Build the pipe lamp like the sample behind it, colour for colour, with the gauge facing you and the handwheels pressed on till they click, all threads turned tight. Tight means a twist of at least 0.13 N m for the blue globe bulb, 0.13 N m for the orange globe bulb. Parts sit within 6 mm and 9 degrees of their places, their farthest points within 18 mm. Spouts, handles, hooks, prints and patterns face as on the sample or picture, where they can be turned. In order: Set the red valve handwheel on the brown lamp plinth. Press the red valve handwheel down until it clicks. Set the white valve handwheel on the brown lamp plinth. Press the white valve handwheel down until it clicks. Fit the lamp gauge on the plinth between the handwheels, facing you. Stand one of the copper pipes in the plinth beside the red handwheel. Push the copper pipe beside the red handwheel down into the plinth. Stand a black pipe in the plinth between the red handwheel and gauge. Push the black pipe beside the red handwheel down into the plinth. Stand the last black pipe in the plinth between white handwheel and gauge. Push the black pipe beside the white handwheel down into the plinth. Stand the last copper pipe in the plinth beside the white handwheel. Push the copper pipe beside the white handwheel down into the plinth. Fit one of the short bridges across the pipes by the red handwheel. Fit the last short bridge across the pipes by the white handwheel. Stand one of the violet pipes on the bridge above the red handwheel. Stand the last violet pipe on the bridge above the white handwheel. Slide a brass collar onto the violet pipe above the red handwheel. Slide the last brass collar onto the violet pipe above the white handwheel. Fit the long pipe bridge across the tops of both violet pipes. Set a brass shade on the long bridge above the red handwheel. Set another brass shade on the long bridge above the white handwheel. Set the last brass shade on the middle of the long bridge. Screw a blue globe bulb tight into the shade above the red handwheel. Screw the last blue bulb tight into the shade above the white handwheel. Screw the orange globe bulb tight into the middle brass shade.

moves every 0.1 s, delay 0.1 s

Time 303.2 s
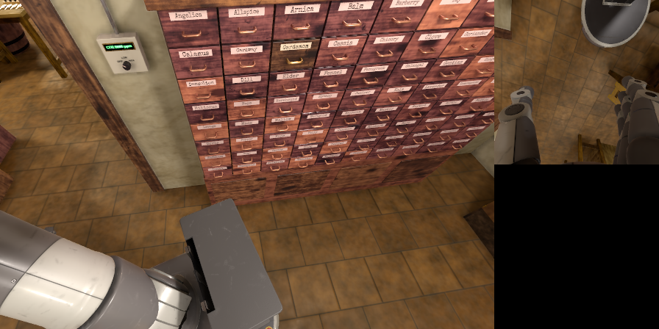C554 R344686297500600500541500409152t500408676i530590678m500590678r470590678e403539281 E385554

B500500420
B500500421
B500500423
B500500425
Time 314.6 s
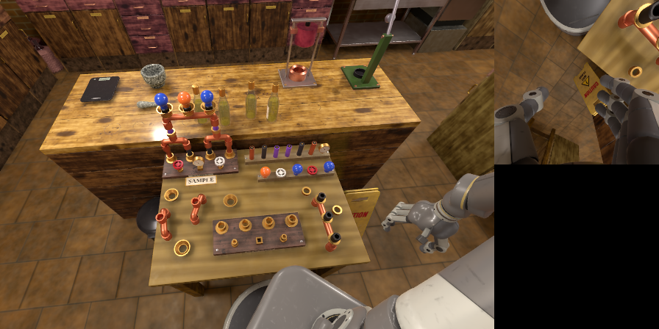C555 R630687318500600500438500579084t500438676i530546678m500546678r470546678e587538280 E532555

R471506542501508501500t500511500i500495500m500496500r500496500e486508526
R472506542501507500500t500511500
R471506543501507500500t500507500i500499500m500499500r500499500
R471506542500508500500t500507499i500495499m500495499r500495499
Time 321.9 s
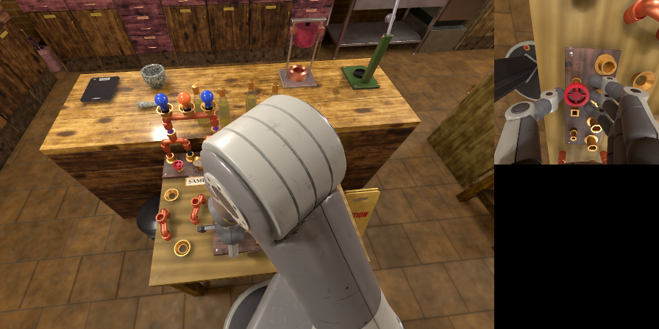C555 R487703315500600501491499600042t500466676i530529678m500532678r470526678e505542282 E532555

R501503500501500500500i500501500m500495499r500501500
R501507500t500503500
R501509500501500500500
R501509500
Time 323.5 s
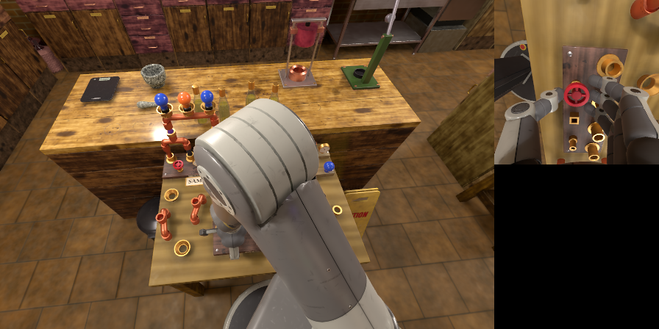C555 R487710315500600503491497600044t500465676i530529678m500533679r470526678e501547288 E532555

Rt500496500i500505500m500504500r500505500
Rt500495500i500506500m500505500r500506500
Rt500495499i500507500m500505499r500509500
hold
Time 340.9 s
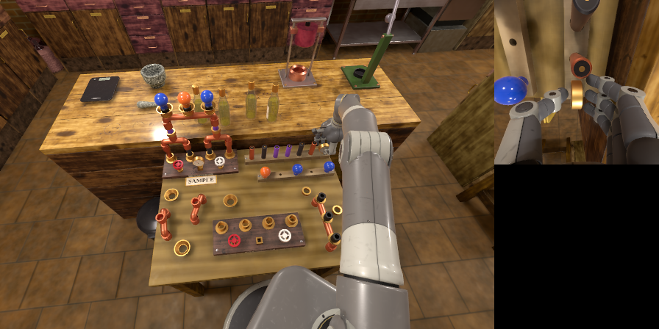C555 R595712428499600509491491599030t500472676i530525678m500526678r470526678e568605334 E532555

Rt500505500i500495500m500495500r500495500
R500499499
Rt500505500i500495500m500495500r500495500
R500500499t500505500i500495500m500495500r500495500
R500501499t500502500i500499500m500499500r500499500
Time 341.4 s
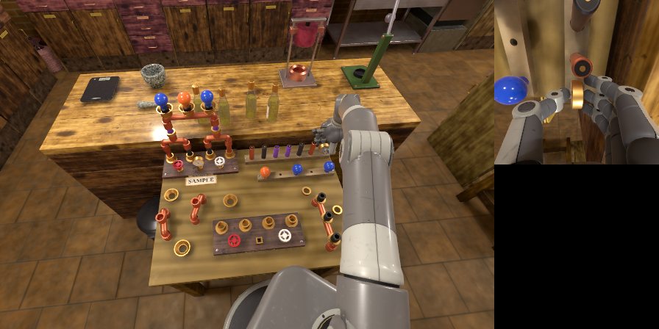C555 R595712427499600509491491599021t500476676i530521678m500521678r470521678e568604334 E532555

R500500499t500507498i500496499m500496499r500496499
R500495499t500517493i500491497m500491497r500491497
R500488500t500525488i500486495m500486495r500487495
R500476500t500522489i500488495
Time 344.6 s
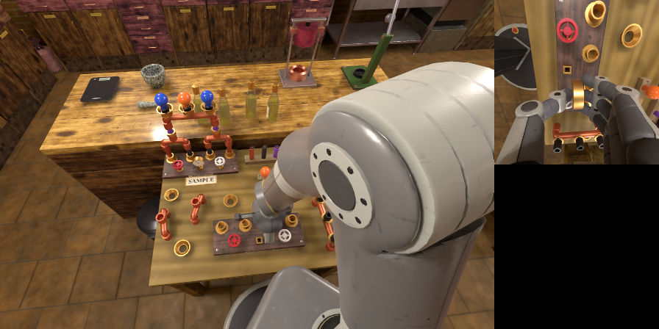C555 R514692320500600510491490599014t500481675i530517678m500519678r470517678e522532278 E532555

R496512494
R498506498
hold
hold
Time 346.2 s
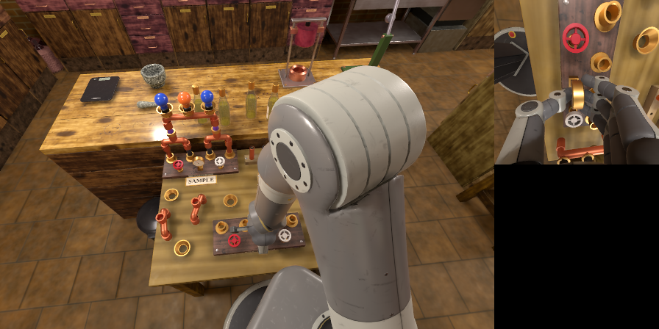C555 R511702317498599512493488599014t500481675i530516678m500519678r470517678e519537287 E532555

R500503500
R500506500t500511496i500494498m500492497
R500508500t500510496
R500509500
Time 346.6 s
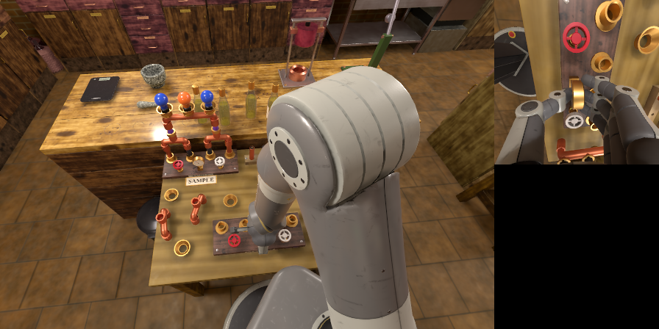C555 R511704317498599512493488599014t500481675i530517678m500519678r470517678e518539290 E532555

R500509500
R500507501
hold
R500501500
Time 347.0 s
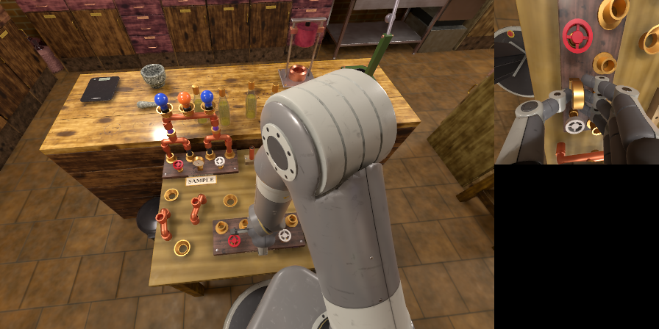C555 R511707317499599511493488599014t500481675i530516678m500518678r470517678e518541292 E532555

Rt500512496i500493497m500491497
Rr500493497
R500502500t500509497i500495498m500493498r500495498
R500501500t500503499i500498499m500498499r500498499
R500500500t500499500i500501500m500501500r500501500
R500500500t500498500i500502500m500502500r500502500
R500498500t500497500i500503500m500503500r500504500
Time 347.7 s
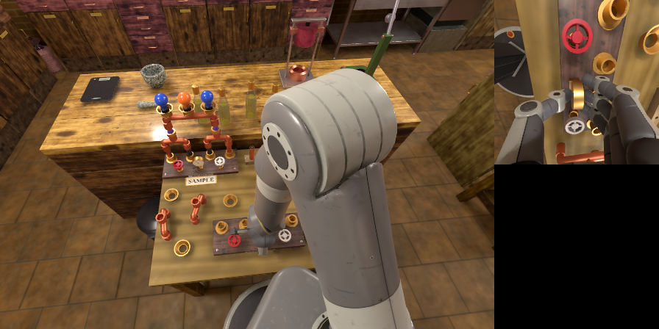C555 R511707317498599512493488599016t500480675i530518678m500520678r470517677e518541292 E532555

R500494500t500496500i500504500m500504500r500505500
R500488500t500491500i500509500m500507500r500509500
R500477500i500508500m500506500
R500469503i500506500
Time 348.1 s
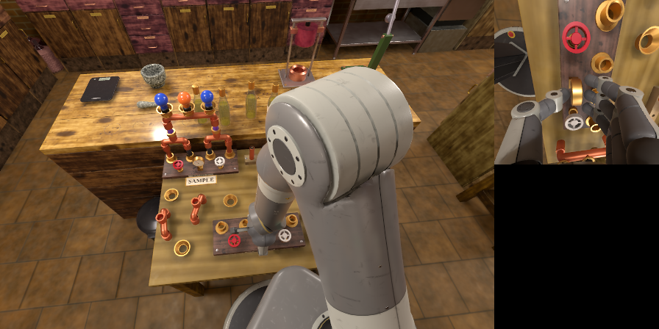C555 R511703317498599512493488599028t500474676i530524678m500525678r470524677e519539289 E532555

R499473519m500502500r500502501
R498481538499500499500
R497489550
R497494552499499500500e496510517
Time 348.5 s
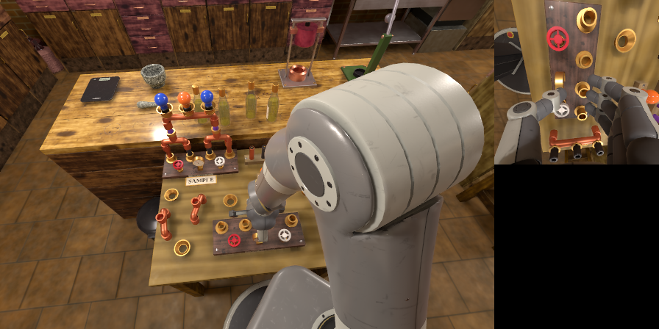C555 R511692329499599511493489599035t500470676i530528678m500528678r470528678e522533281 E532555

R497496551e496513520
R497497552500500500500e497515522
R497498552e497516524
R497499552500500500500
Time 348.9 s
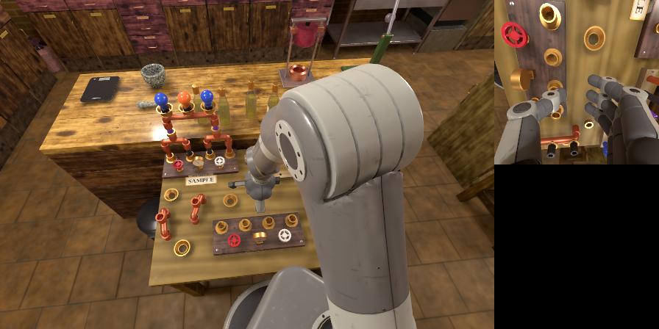C555 R509690355499600509493490599035t500470676i530528678m500528678r470528678e520540293 E532555

R497499552500499500500
R497498552
R497498551500500500500
R497498551
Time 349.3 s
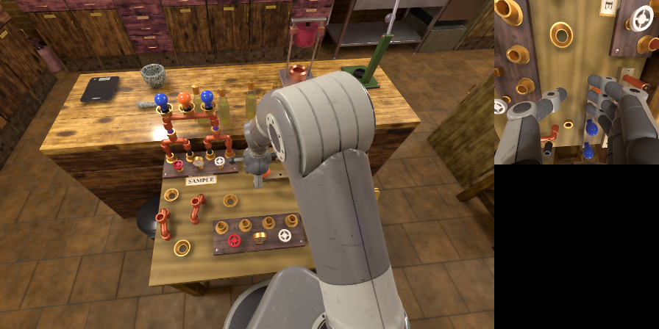C555 R508690375499600508492492599035t500470676i530528678m500528678r470528678e520547301 E532555

R497499552
R497499552501499500500
R497500552
R497502550500500500500
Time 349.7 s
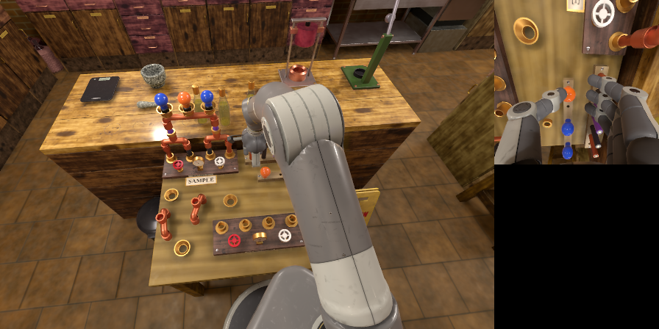C555 R507690402499600508491492599035t500470676i530528678m500528678r470528678e519564316 E532555

R497505544
R498507537
R498507523501499500500
R499507511
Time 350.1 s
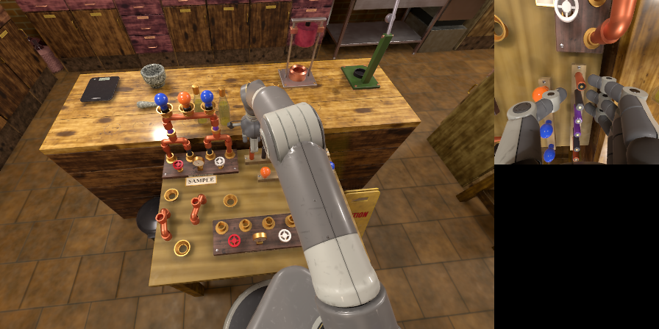C555 R506692417500600506491494599035t500470676i530528678m500528678r470528678e520577324 E532555

R499504504
R500501501
hold
hold
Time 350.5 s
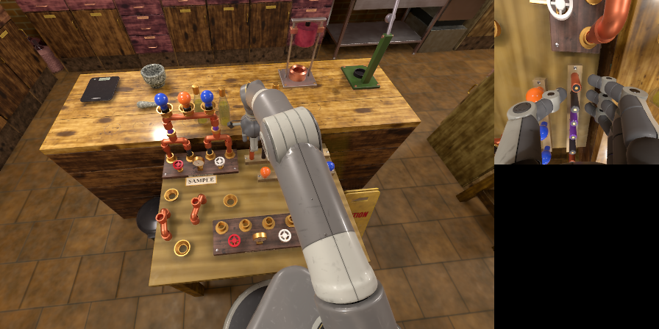C555 R506694419500600507491493599035t500470676i530528678m500528678r470528678e520581326 E532555

R500506500
R500512501
R500518501
R500521500
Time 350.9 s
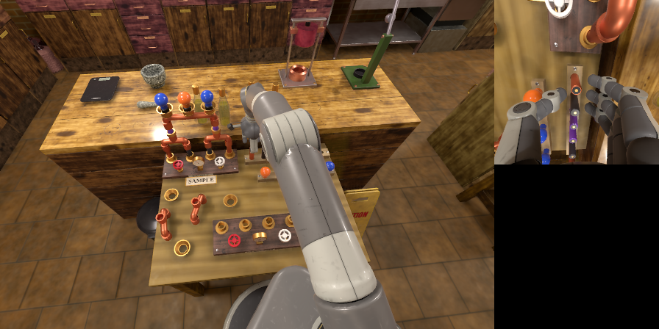C555 R506697419499600507491493599035t500470676i530528678m500528678r470528678e520583327 E532555

R501519499
R501512500
R500505500500500501500
R500501500
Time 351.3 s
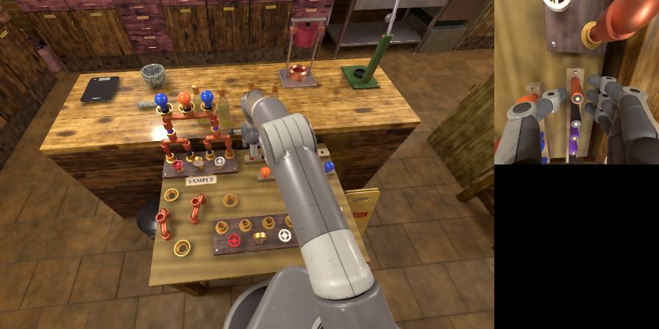C555 R506705419499600507491493599035t500470676i530528678m500528678r470528678e520587328 E532555

hold
hold
R500499500t500503500i500496500m500496500r500495500
R500499500500500499500t500511500i500489500m500488500r500488500
Rt500511500i500489500m500488500
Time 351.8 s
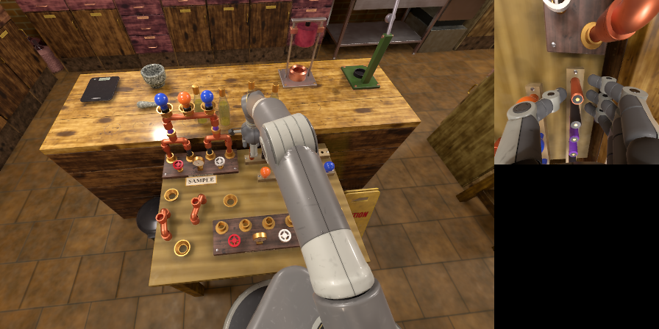C555 R506705419499600507491493599034t500470676i530527678m500527678r470527678e520588328 E532555

R500500499t500510500i500495500m500495500r500494500
Rt500500501
Rt500509496i500496498m500492497r500495498
Rt500519491i500490496m500485494r500489495
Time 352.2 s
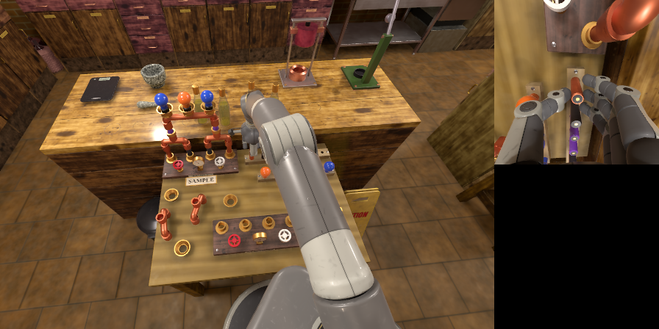C555 R506704419500600507491493599020t500478676i530519678m500522679r470517678e520588328 E532555

R501499500t500527487i500487495m500481493r500486494
R501494500i500490496m500480492
R500487499t500523489i500493498m500475492r500493498
R499477496t500520490m500472490
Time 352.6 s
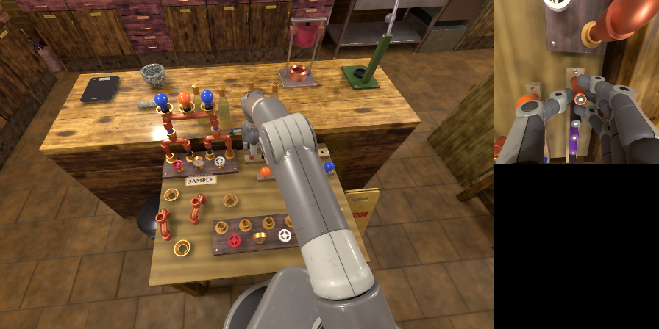C555 R506704419500600507491493599017t500484674i530507673m500525679r470504673e520587328 E532555

R497470490t500517492i500499500r500499500
R491472475t500513494i500501501m500476492r500501501
R486480460t500510496i500503502m500477493r500503502e487460474
R483487452t500508497i500503502m500478493r500504502
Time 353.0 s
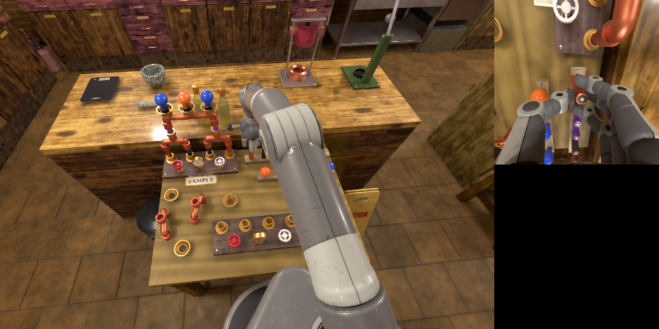C555 R504693413499600507491493599016t500486673i530504673m500526680r470502673e519575323 E532555

R482491450t500506498i500503502m500479494
R483494451t500505498i500503501m500481494r500503501
R482495451t500504499i500504501r500503502
R482495450t500503499m500484495r500503502
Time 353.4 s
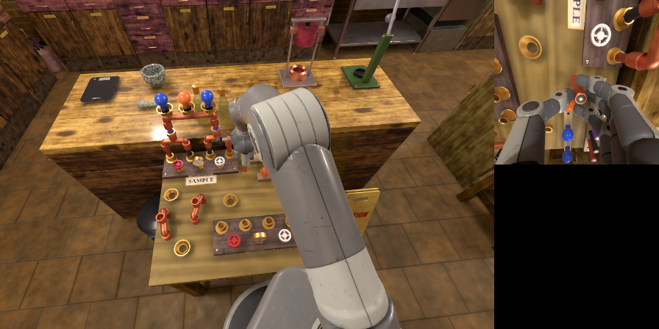C555 R495688389499600508491492599017t500484675i530508675m500525680r470506675e512556307 E532555

R482494450i500503501m500484495r500503501
R483494451
R483495451m500484495
R482495451m500484494
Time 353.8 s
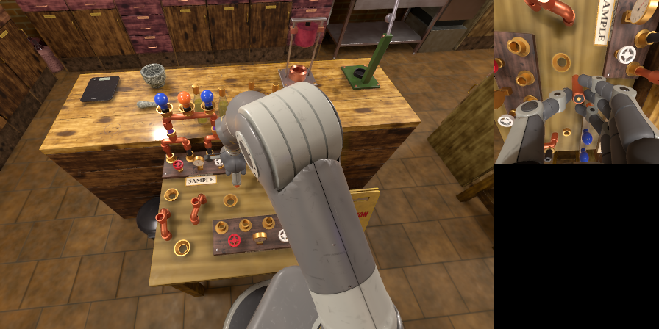C555 R488686369499600508491492599018t500481675i530511676m500523680r470509676e510548297 E532555

R482495450t500508497m500484494
R482497450i500499500m500484494r500499500
R483499452t500510497m500483494
R485501458e492492476
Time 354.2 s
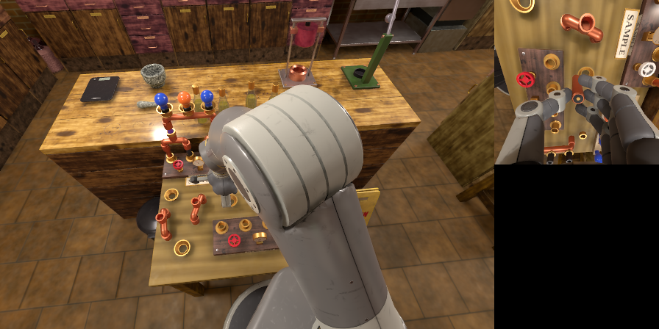C555 R480684347499600508491492599018t500481676i530511676m500522680r470509676e508540284 E532555

R488504465
R492507477t500509497m500485495
R496507489t500507497i500501500m500486495r500501500
R499505495
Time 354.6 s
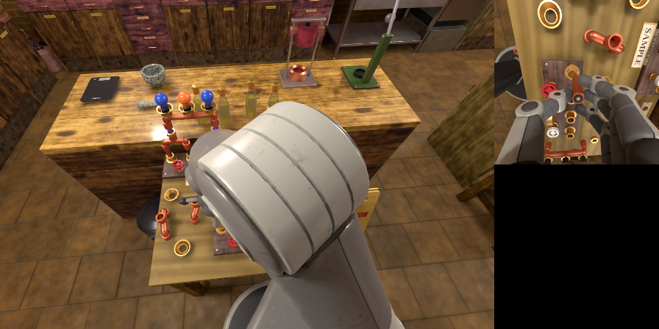C555 R474686332500600508491492599018t500481676i530510676m500522680r470508676e504538276 E532555

Rt500505498m500487495
Rt500506498m500485494
R500499501t500509497i500499500m500484494r500499500
Rt500511496i500498499m500483494r500498499
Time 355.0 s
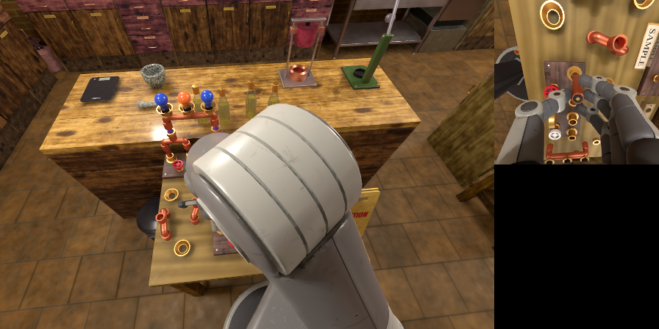C555 R474687331500600507491493599018t500480676i530511676m500521679r470509676e504538276 E532555

R500503499499500500500t500512496
R499506498497500500500t500511496i500499500r500499500
R499507499
R500507500499500500500
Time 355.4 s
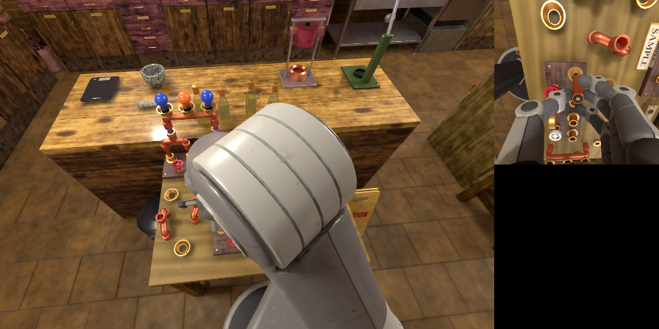C555 R474689330500600505491495599018t500480676i530510675m500522679r470508675e504539277 E532555

R500507500t500509497m500485495
R500507500t500508497i500501500r500501500
R500506500m500486495
R501506499t500507498
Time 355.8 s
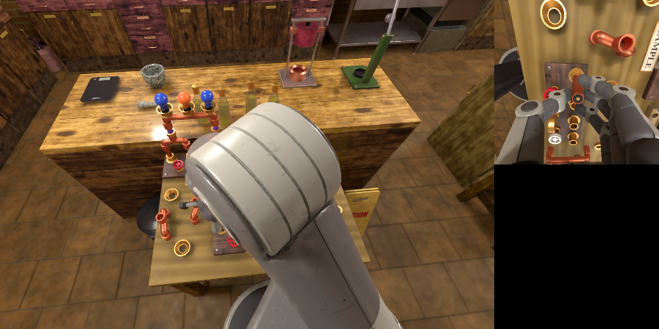C555 R473692330500600504491496599018t500481676i530510676m500522679r470508676e502541279 E532555

Rm500485495
R500504500t500508497m500483494
Rt500509497i500499500r500499500
Rm500483494
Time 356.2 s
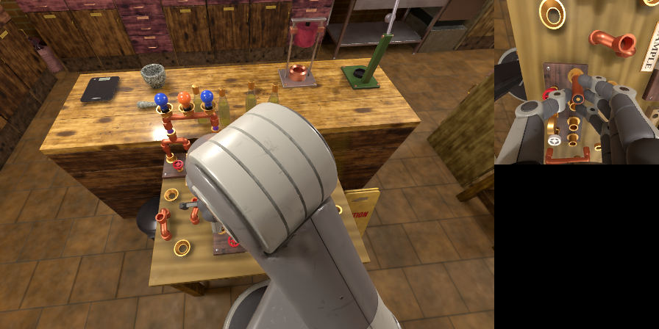C555 R473693331499600504491496599017t500481676i530511676m500522679r470508676e502542280 E532555

Rt500507498m500487496
Rt500502499i500501500m500495499r500501500
R501502500t500499500m500501500
R501501501t500498500i500503500m500502500r500503500
R501500501t500497500i500504500m500503500r500504500
R500499501t500496500i500505500m500504500r500505500
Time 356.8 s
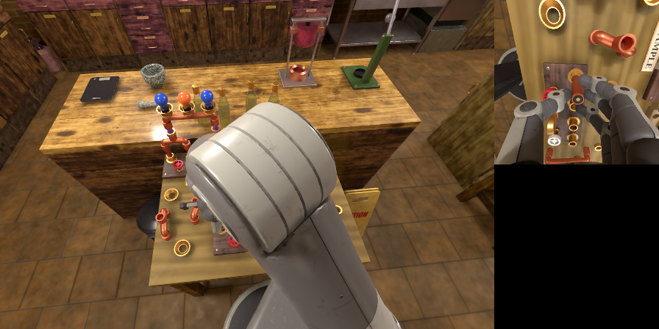C555 R474693331500600504491496599022t500478676i530512676m500524679r470510676e502542280 E532555

R500498501t500493500i500510501m500504499r500512501
R500495501499500500500i500510502m500501499r500512502
R500491501498500500500t500497500i500508502m500499499r500510502
R500485501497500500500i500505501
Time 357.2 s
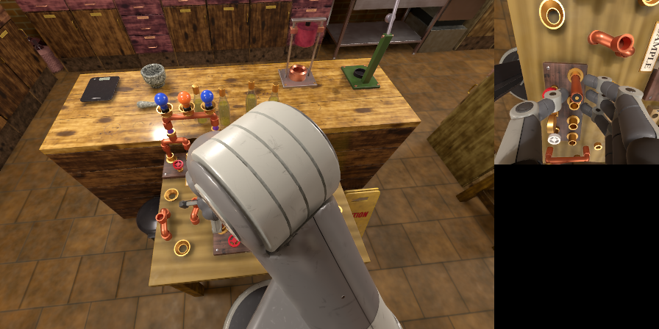C555 R473691331500600503491497600031t500472676i530523678m500527678r470522677e503541280 E532555

R500481502497500500500
R500484502497500500500
R500490501r500501500
R499495500
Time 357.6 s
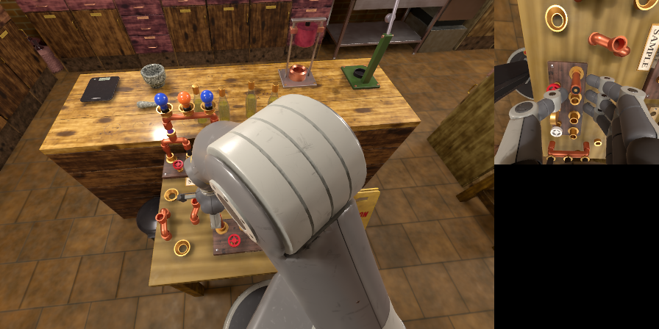C555 R473684332499600499491501600030t500472676i530525678m500526678r470524678e506539279 E532555

R500499500499500499500
hold
R500500500500500500500
hold
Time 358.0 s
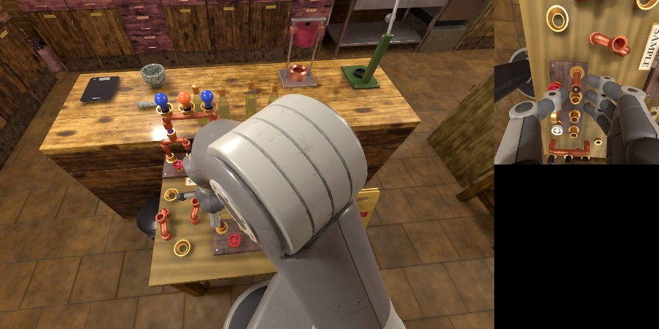C555 R473684332500600498491502600030t500472676i530525678m500526678r470525678e506539279 E532555

Rt500504500i500496500m500496500r500496500
R500501500t500512500i500489500m500488500r500488500
R500502500t500512500i500489500m500488500
Rt500504499i500498500m500498500r500499500
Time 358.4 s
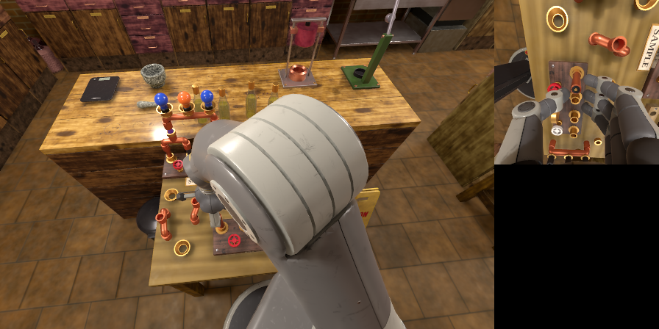C555 R473684332500600498491502600013t500480676i530517678m500517678r470516678e506539279 E532555

R501501500t500513495i500493498m500493498r500494498
R501502500t500503499i500498499m500498499r500498499
R500502499t500513496i500493498m500492498r500492498
Rt500519491i500490496m500489496r500489496
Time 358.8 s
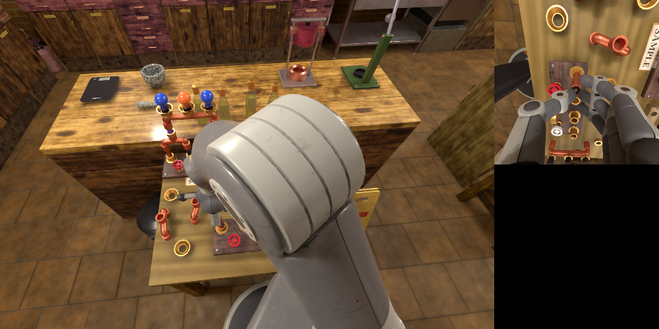C555 R473685332500600498491502600003t500487674i530513677m500513677r470513677e506539279 E532555

R500501499t500499501i500500501m500500501r500500501
R500504500t500500501i500500501m500498500r500501501
R500506500t500492504i500505503m500501501r500506503
R501507500
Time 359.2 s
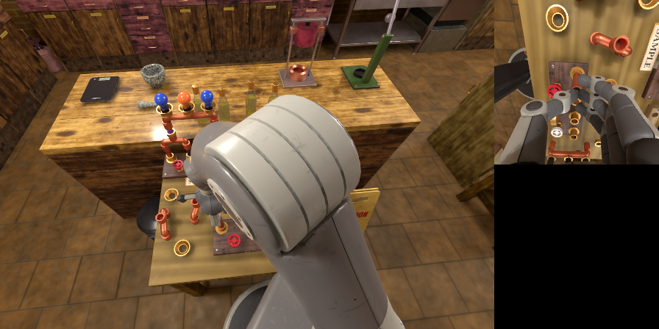C555 R473686332500600498491502600000t500491673i530510677m500511677r470510677e506539280 E532555

R502510499
R502512500t500496502
R501513501t500496502
R501514501t500495502
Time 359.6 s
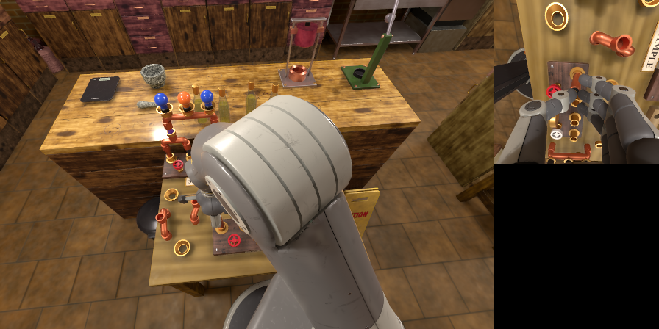C555 R473688332500600498491502600001t500488674i530512678m500513678r470512678e505541281 E532555

R501514500t500495503
R501513500t500495503
R500513500
R500514500t500494503
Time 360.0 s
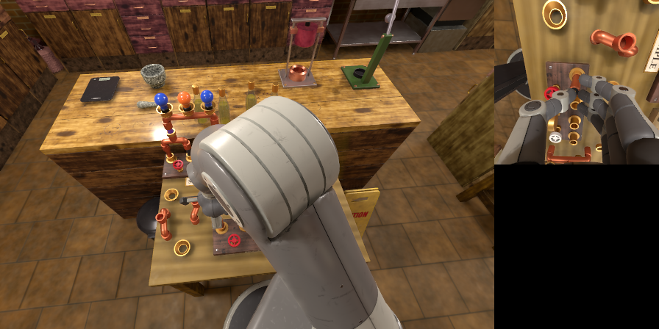C555 R473691332500600498491502600002t500487675i530512678m500513678r470512678e503543284 E532555

R500516500
R501516500
Rt500490506
Rt500495503i500499499m500498499r500499499
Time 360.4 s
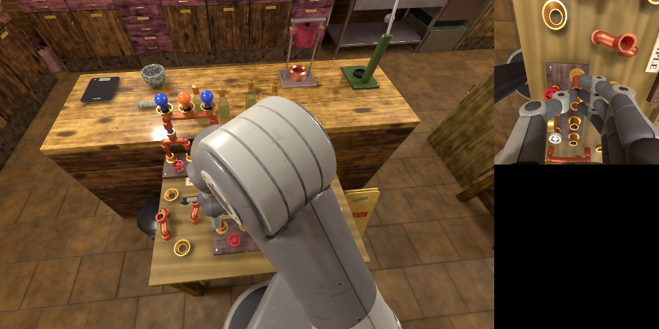C555 R473692332500600498491502600000t500490673i530512678m500514678r470512678e503543285 E532555

Rt500499501i500497499m500496499r500497499
R501514500t500501501i500497499r500496499
R500510500t500496502i500502500m500500499r500502500
R501503500t500486503i500512501m500508500r500512501
R502491502t500480504i500518501m500514500r500518501
